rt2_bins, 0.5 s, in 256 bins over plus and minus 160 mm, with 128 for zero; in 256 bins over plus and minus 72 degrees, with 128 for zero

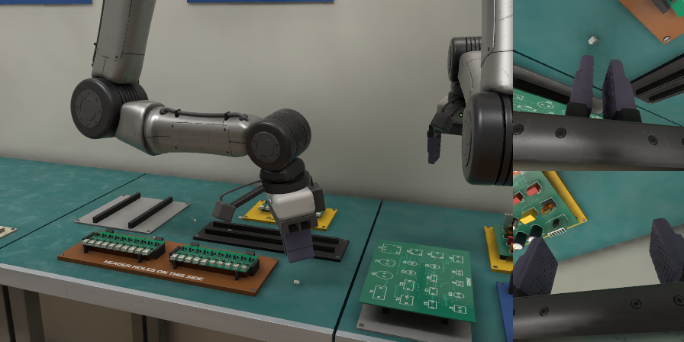R 215 -239 953, 13 -4 -99, 26 97 0, 94. L -32 -5 855, 9 -17 -98, 88 47 0, 14. Base. Camera -724 -172 1186, 91 31 -28, 32 -95 0

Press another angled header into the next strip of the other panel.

0 128 128 128 128 128 128 0 122 129 129 118 124 41 218 128 128 128
